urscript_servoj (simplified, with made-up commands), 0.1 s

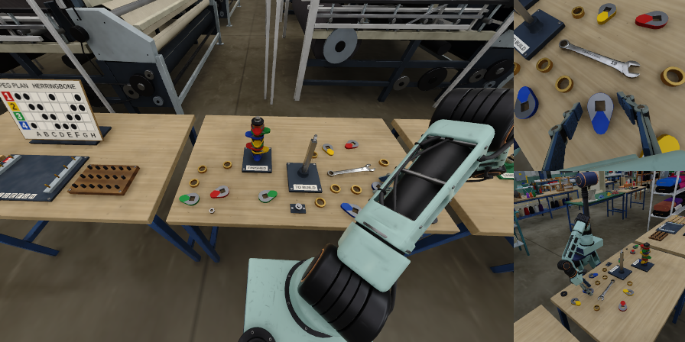R joints 39 54 -27 82 53 72 -141, 433 -368 874, 30 41 -86, 81 -59 0, 80. Torso joints 358. Base. Camera -5 139 1487, 62 3 -78, 5 -100 0
servoj([0.6864, 0.9507, -0.4721, 1.4366, 0.9259, 1.2609, -2.4659])
rq_move(107)
set_torso([0.358])
set_base([0.000, 0.000, 0.0000])

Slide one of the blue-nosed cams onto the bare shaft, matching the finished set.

rq_move(161)
